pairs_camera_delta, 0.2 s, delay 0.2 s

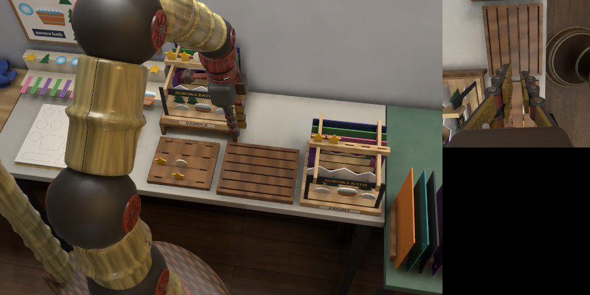R 34 -51 1239, 18 60 78, -19 80 -57, 13. Base. Camera 1172, -6 -59 -81

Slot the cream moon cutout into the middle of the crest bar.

position x=-94 y=+25 z=+50 rotation rx=+0.1 ry=-0.5 rz=+0.4 | base forward=+0 left=+0 turn_left=+0.0
